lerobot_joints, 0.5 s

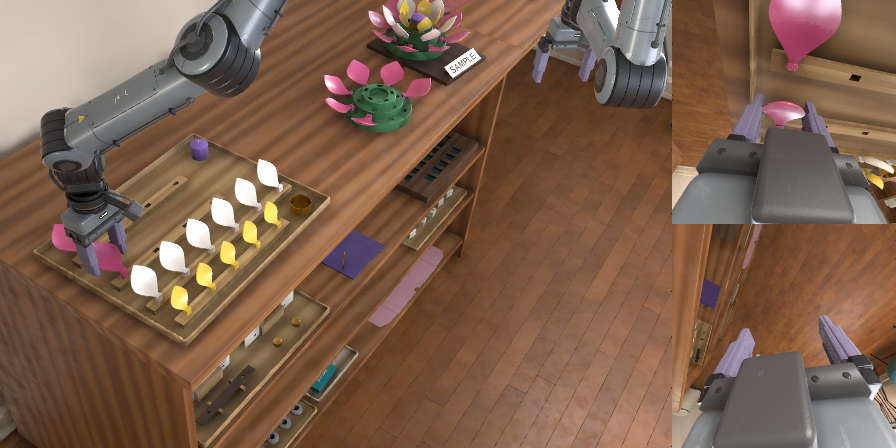R joints -26 -5 10 119 4 -93 -15, 274 -297 176, 0 0 -100, 0 -100 0, 94. L joints -39 29 49 51 -58 -30 49, -67 643 42, -6 -7 -100, 76 -65 0, 56. Torso joints 674. Base. Camera -1084 437 1071, 71 -14 -69, -14 -99 6
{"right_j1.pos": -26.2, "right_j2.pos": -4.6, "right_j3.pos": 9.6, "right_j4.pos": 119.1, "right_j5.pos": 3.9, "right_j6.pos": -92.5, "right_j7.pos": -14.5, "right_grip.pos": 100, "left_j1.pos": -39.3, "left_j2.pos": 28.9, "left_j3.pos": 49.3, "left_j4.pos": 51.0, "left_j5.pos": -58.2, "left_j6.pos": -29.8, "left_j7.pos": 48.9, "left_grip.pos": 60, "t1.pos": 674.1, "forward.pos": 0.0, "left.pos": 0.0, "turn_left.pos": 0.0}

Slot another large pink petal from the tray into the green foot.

{"right_j1.pos": -26.2, "right_j2.pos": -4.6, "right_j3.pos": 9.6, "right_j4.pos": 119.2, "right_j5.pos": 3.9, "right_j6.pos": -92.7, "right_j7.pos": -14.5, "right_grip.pos": 100, "left_j1.pos": -49.5, "left_j2.pos": 20.6, "left_j3.pos": 52.8, "left_j4.pos": 84.0, "left_j5.pos": -70.4, "left_j6.pos": -37.7, "left_j7.pos": 57.7, "left_grip.pos": 50, "t1.pos": 673.4, "forward.pos": -0.1, "left.pos": 0.0, "turn_left.pos": 0.0}
